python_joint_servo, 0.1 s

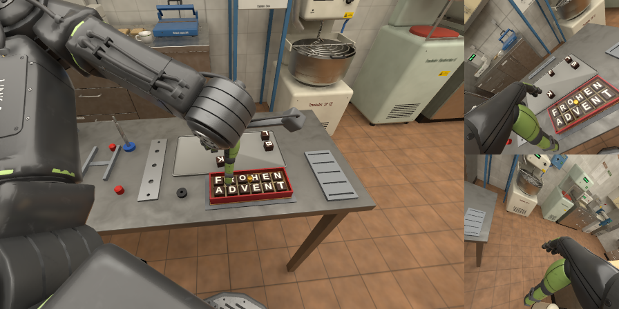R joints 142 78 -96 102 95 -98 24, 391 -413 348, 0 0 -100, 100 0 0, 96, tips 15 -12 123, 21 106 124, 4 106 125, -13 107 122, -28 104 102. L joints 125 43 -105 140 84 -100 125, 350 179 164, -1 2 -100, -84 -54 0, 96, tips 15 12 122, 24 -106 124, 6 -106 125, -10 -40 66, -21 -40 59. Torso joints 401. Base. Head 27 47. Camera 93 34 490, 61 31 -73, 45 -89 0
right.servo_j([2.486, 1.361, -1.678, 1.773, 1.659, -1.714, 0.417])
right.gripper.move(0.096)
right.move_thumb(0.015, -0.012, 0.123)
right.move_index(0.021, 0.106, 0.124)
right.move_middle(0.004, 0.106, 0.125)
right.move_ring(-0.013, 0.107, 0.122)
right.move_little(-0.028, 0.104, 0.102)
left.servo_j([2.182, 0.742, -1.835, 2.450, 1.467, -1.742, 2.174])
left.gripper.move(0.096)
left.move_thumb(0.015, 0.012, 0.122)
left.move_index(0.024, -0.106, 0.124)
left.move_middle(0.006, -0.106, 0.125)
left.move_ring(-0.010, -0.040, 0.066)
left.move_little(-0.021, -0.040, 0.059)
torso.move(0.401)
base.move(0.000, 0.000, 0.000)
head.move(0.463, 0.812)

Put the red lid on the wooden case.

finish()
